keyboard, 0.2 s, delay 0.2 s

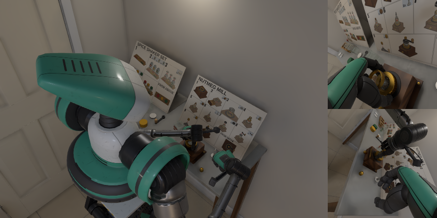R 244 1017 677, 21 96 20, -44 -9 89, 27, tips 15 26 124, 24 68 126, 6 68 125, -10 40 66, -21 39 60. L 129 1093 883, 0 100 0, 21 0 -98, 55, tips 14 -11 124, 24 -82 125, 6 -81 125, -10 -40 66, -21 -39 60. Base. Camera 2051, 0 70 72, 100 1 0

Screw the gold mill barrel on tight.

L> w1 e6 x17 thumb 1 -13 -2 index 0 7 -1 middle -1 7 -1 ring 0 0 -2 little 0 0 -1
